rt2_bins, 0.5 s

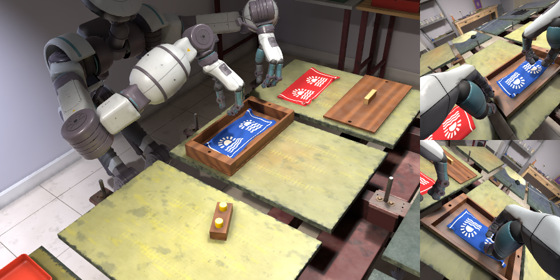R 700 -10 121, -14 -1 -99, 99 9 -14, 16, tips 21 40 153, 30 76 154, 6 76 155. L 701 204 120, -16 -20 -97, -95 28 10, 16, tips 21 -40 153, 30 -76 154, 6 -76 154. Base. Camera 1456 -950 863, -54 60 -59, 77 63 -7

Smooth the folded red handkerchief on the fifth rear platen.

0 123 217 126 127 125 151 220 128 128 128 128 128 128 128 128 128 123 221 126 145 124 145 220 128 128 128 128 128 128 128 128 128 128 128 128
